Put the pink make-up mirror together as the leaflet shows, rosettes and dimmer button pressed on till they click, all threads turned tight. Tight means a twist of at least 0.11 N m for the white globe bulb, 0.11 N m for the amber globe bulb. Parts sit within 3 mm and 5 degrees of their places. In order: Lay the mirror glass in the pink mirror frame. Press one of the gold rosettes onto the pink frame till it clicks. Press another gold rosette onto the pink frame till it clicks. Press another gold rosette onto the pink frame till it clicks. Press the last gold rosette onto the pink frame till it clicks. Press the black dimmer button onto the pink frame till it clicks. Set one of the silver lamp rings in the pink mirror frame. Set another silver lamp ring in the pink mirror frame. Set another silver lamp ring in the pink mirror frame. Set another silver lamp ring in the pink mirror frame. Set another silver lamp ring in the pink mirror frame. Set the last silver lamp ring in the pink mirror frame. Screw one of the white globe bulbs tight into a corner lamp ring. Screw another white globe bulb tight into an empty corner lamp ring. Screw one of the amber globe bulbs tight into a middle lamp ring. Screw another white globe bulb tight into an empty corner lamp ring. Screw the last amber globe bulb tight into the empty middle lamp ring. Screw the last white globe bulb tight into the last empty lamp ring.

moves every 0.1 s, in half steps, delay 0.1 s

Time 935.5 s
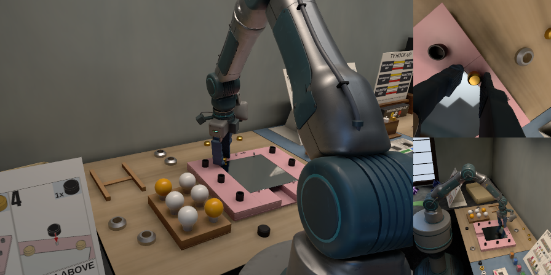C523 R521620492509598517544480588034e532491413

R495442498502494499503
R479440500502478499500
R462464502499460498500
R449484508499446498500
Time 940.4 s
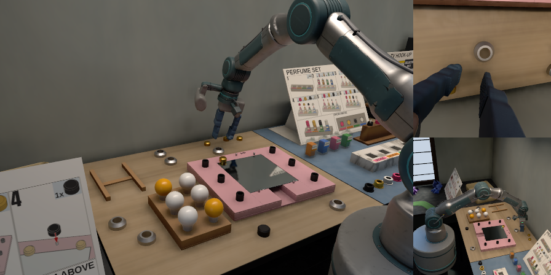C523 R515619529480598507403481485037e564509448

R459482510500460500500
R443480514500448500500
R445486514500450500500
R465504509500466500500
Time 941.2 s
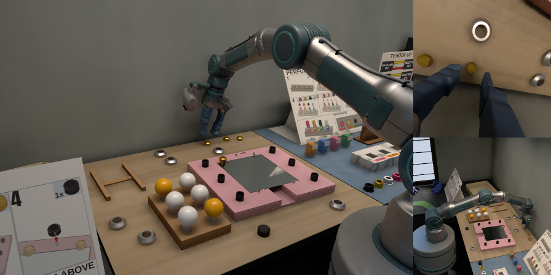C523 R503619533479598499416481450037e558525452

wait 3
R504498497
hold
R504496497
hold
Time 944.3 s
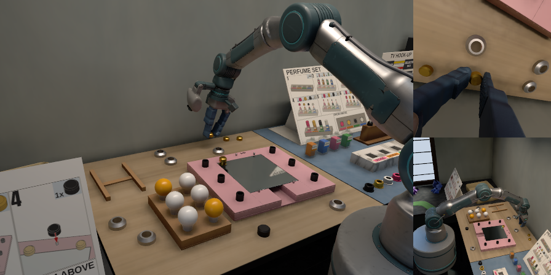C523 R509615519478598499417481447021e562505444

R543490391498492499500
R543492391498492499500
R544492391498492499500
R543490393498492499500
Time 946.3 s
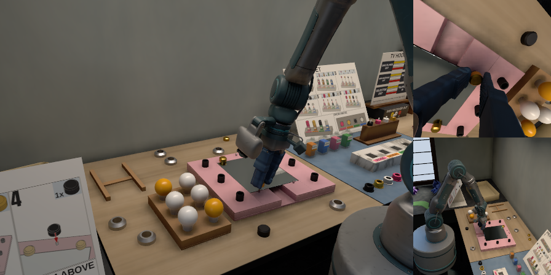C523 R539615442479598493430480432021e576468408

R503510500
R503514500
R501514498
R503516497
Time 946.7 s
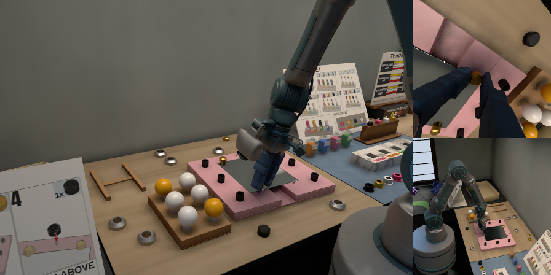C523 R539618442479598493430480432021e575470410

R501516498
R501518498
R501526498
R503518497
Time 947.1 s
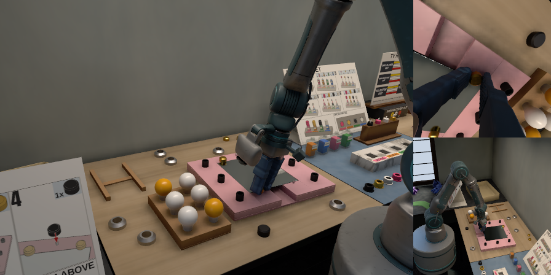C523 R539621442479598494430480432021e573471412

R503518497
hold
hold
R503504497
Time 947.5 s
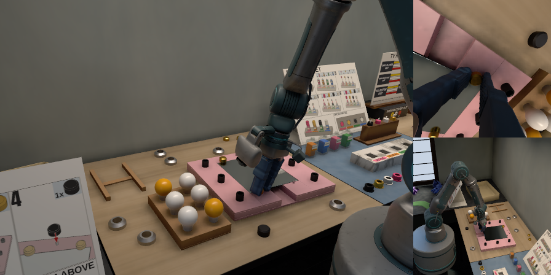C523 R539621442479598494430481431021e573471412

R503492497
R503490497
hold
hold
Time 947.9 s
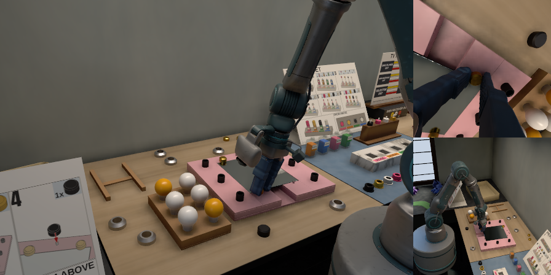C523 R539621442479598493430480432021e574471412

R503490497500500500512
R501490496
hold
hold
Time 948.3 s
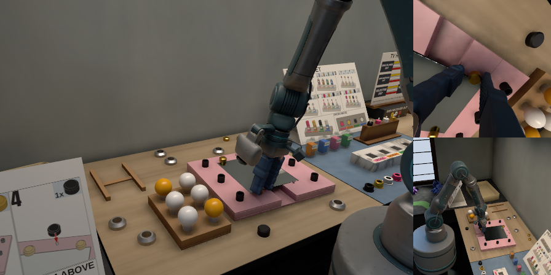C523 R539620441479597493430480432033e574470411

hold
hold
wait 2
R500474506502500501503
R498454517
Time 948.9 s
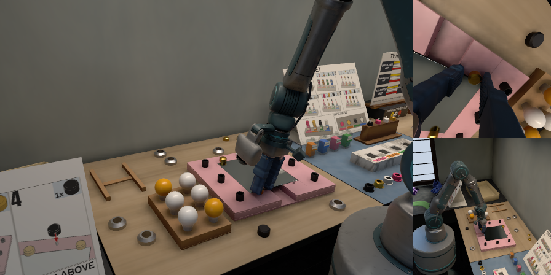C523 R539620441479598493430480432033e575470410

R494458553502496501500
R488482587502494501500
R484498612501494501500
R484500613501494501500
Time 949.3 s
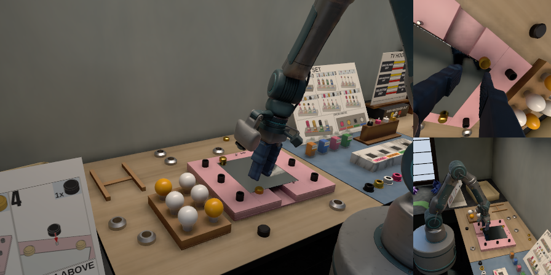C523 R536614457478597493432480429036e576471414

R483498610503494500500
R483498608504494501500
R483498609504494501500
R485498612503494503500
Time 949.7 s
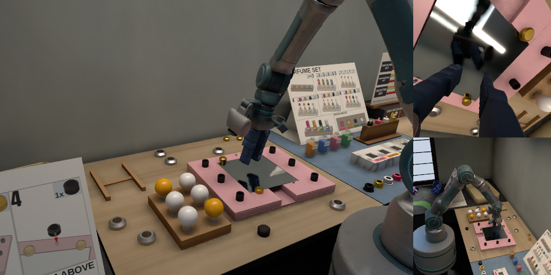C523 R533614477478597493435480426036e574480426

R484498612503494503500
R484498610504494501500
R483496610504494502500
R481496610504494502500
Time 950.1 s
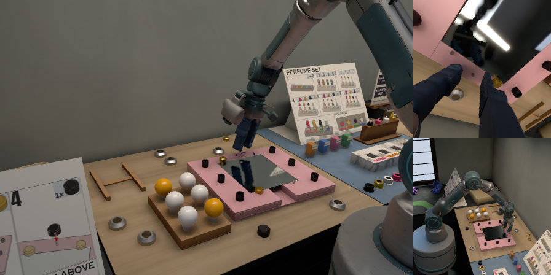C523 R530614503477597494439481423036e573491438

R483498610503496503500
R482498609503494503500
R485498611504494502500
R482498609504494502500
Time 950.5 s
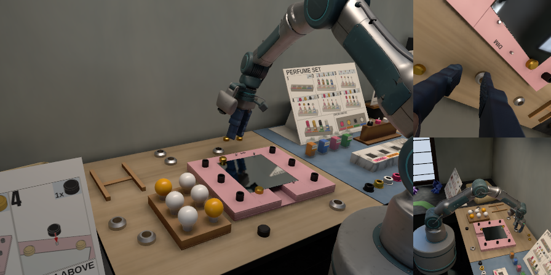C523 R526614526476597493443481420036e571508450

R483502599504496502500
R485506584503496503500
R491518550
R498526520
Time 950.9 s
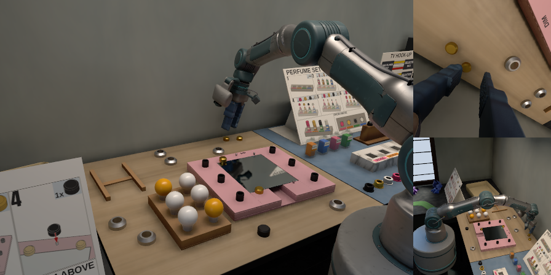C523 R524616544476597493445481419036e570531460

R500518500
R500504497503500500500
hold
hold
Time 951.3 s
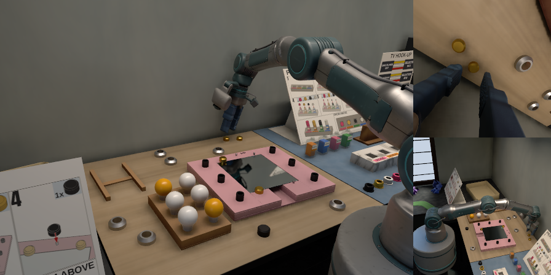C523 R524618544476597494445481418036e569532460

hold
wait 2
R499496496
hold
hold
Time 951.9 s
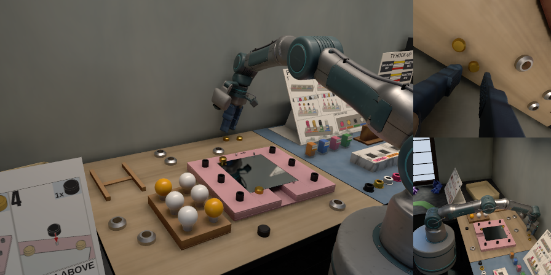C523 R523618544475597494445481418036e569532460

hold
R504522495
R505544494
R504552495
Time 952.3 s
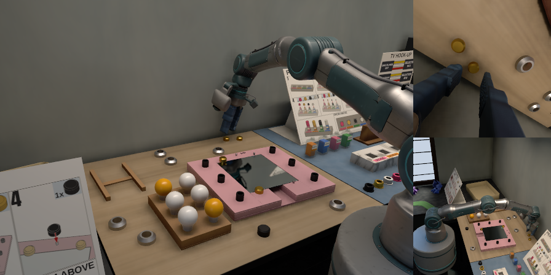C523 R524623544476597494446481418036e569534460

R500536497
R500518497
hold
hold
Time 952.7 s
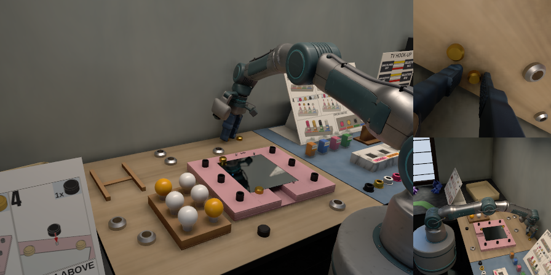C523 R524627544476597495445482418036e569536461

R501504494498500501492
hold
hold
hold
R499500496
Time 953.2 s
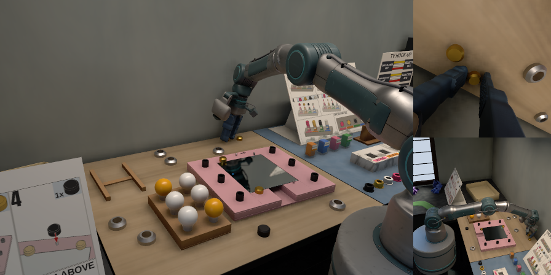C523 R524628544476597494445482418027e569536461

R499500496500500500472
hold
hold
hold
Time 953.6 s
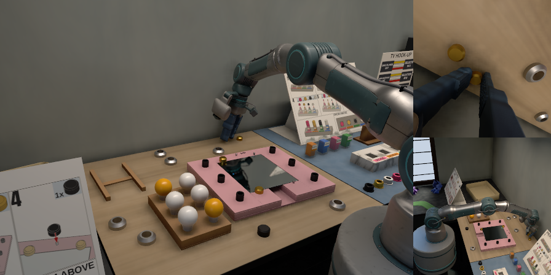C523 R524627544476597495445482418019e569536461

hold
hold
R500504493498500501512
hold
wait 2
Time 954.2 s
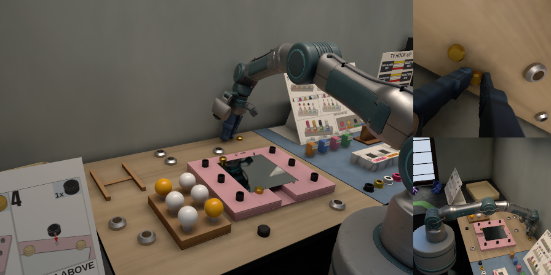C523 R524628544475597495445482418029e569536461

hold
hold
hold
R499506498
hold
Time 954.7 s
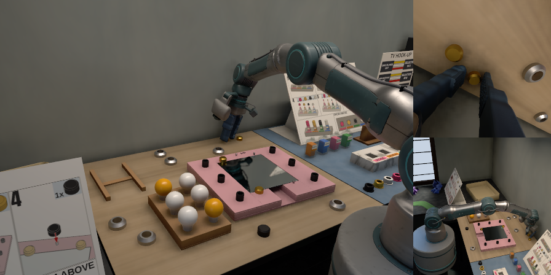C523 R524628543476597495445482418030e569536461

R500506497
R500506497498498501470
hold
hold
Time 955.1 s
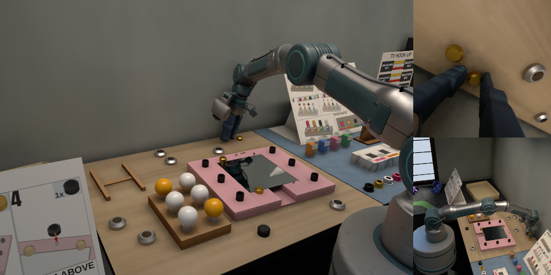C523 R524628544476597495445482418024e569537461

R499504496500500503500
hold
hold
hold
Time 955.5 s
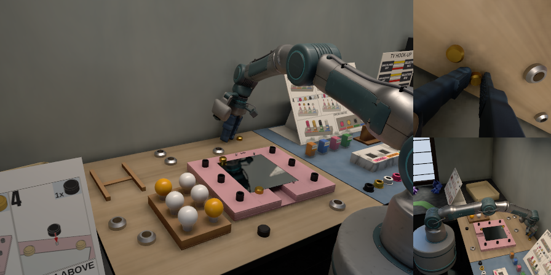C523 R524628544475597494445481418021e569537461

hold
R500478493
R505454486
R516442462
R533454432
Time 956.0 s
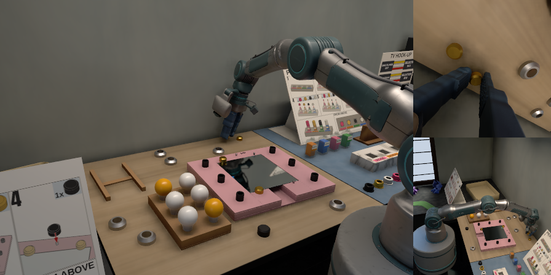C523 R525622541475597494446481418021e570527459

R540464411
R542470404
R542472404
R542474404
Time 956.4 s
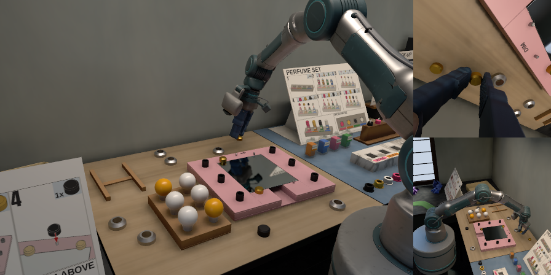C523 R533616522474597495445482418021e575502448

R542472404
R541476405
R538482418497500500500
R530494434
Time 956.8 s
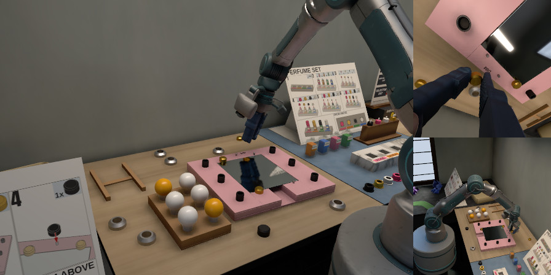C523 R541611504474597495445481418021e580487437

R516510462
R506522485
R500518497
hold
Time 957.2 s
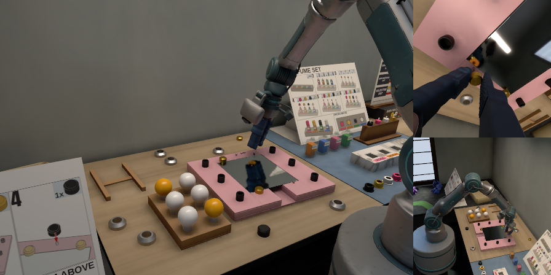C523 R543615499475597494446480418021e580487436

R502498499500500500500
hold
hold
R504502499
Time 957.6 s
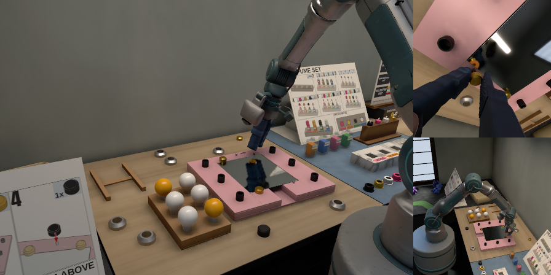C523 R544615499475597494446480418021e580487437

R509508498
R508516497
R503520498
R500520497
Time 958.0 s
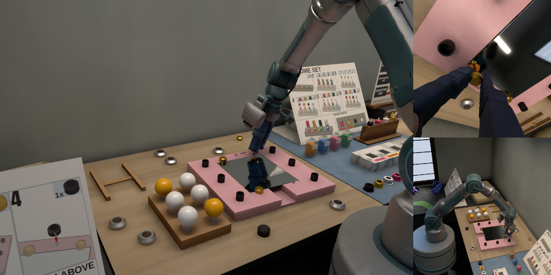C523 R545619499475596493446480418021e581488438

R499516498
R500520497
R503526498
R503520498
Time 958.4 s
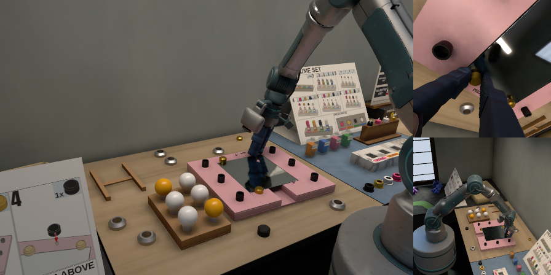C523 R544621499474596494446480418021e580490440

R503518498
hold
hold
R503504498
R503494498
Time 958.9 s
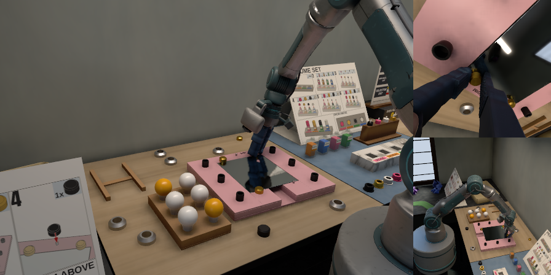C523 R544621499474596494446480418021e580490440

R503490498
hold
hold
R503490498502500499513
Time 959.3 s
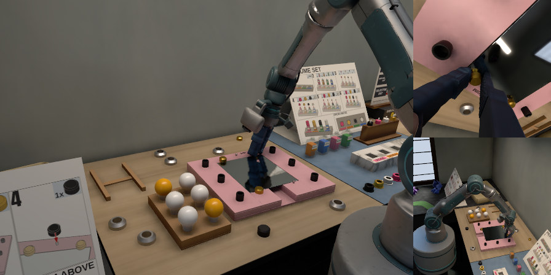C523 R544621499474596493446480419021e580490439

R502490496
hold
hold
hold
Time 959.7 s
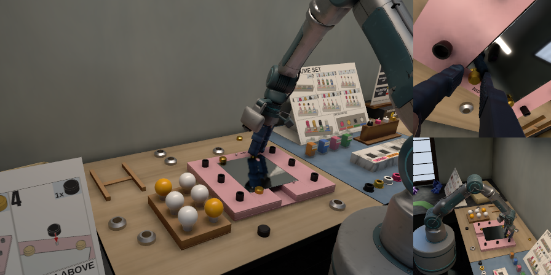C523 R545620499475597494446481418034e580489439

hold
hold
hold
R499472506500502500503
R496452518500504500500
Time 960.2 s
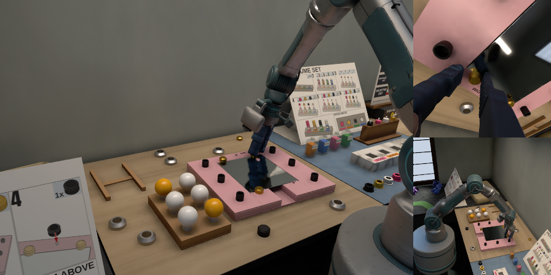C523 R545620499475597494445481418034e580488438

R489456554499510498500
R483482591498516497500
R480500613496522495500
R478502616497522497500
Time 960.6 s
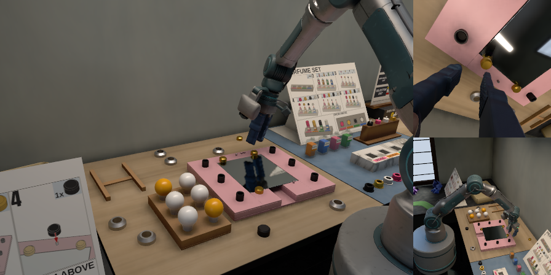C523 R542613513476597494438480424037e579495444

R478498616497522497500
R478498612498522496500
R481502606500520497500
R482508591500518497500
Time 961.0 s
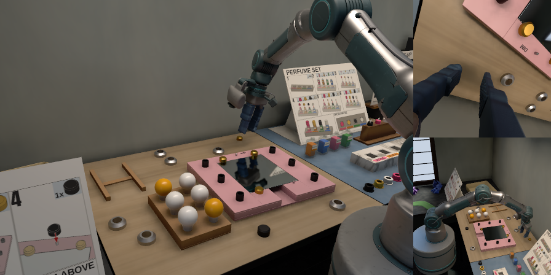C523 R538614536479598495427481435037e576516456

R489518557501512498500
R494528523
R499518502
R499506497502500501500
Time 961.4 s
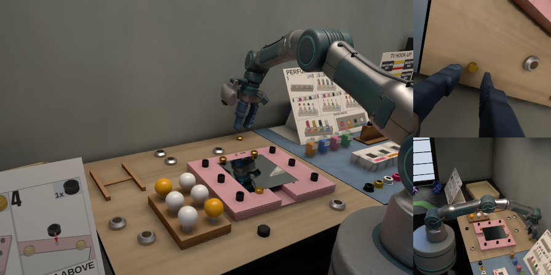C523 R536618547479598496422481440037e575528460

hold
hold
hold
hold
R501522496
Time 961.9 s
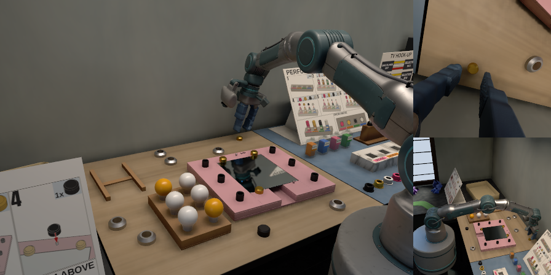C523 R536619547479598497422481440037e575528460

R501544496
R501552496
R499536497
R499518497
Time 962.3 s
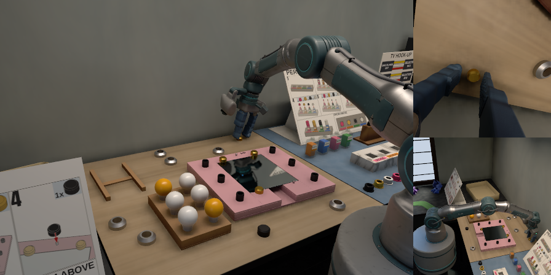C523 R536627547479598497422481440037e574533462

R499506497
R499506497500500500491
hold
R498506496499500502500
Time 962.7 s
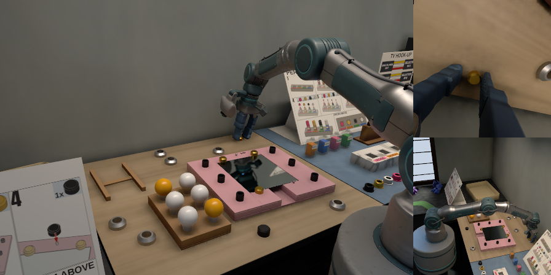C523 R536628547480598497422482440028e574533462

R498502496
R498500496499500502472
hold
R499500494
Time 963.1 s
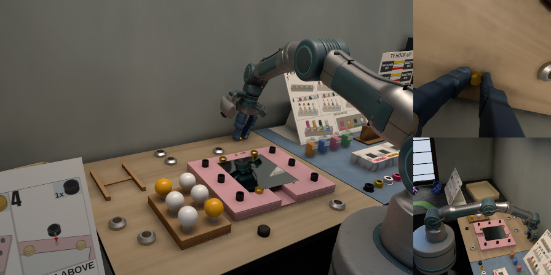C523 R536628547480598497422482440021e574534462

hold
hold
hold
R501470496
R501440491
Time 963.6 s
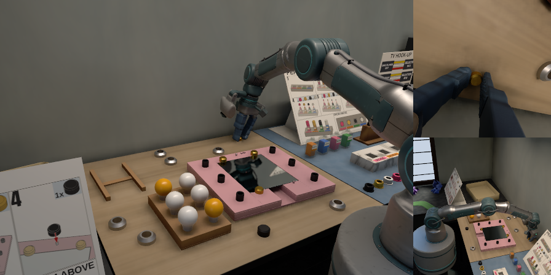C523 R536627547479598497422481440021e574533462

R508426474502498501500
R518442449500496500500
R527464422500494500500
R533480401498494499500
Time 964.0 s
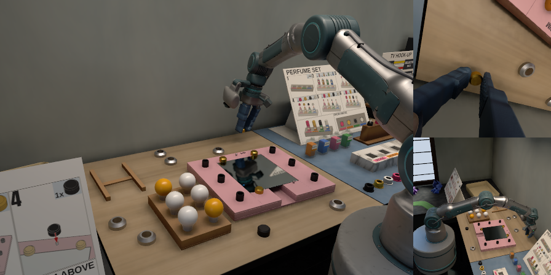C523 R539616538479598497423482438021e576514455

R537488391497494500500
R537488388497492500500
R537490390498492499500
R537490390498492499500
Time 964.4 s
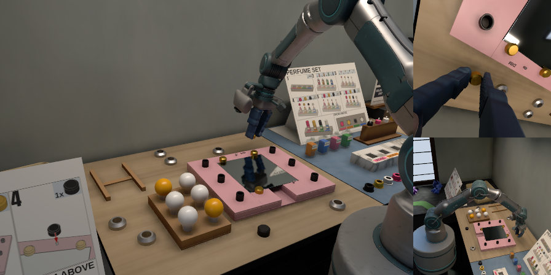C523 R546614516479598496427481435021e581494444

R538492392498492499500
R537492391497492500500
R537492390497492500500
R537490390498492499500
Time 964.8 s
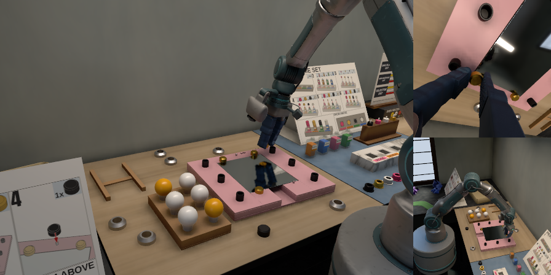C523 R554613494478597494430481431021e585481432

R536490390499492499500
R536490392499492499500
R536492391497492500500
R536492393497492500500
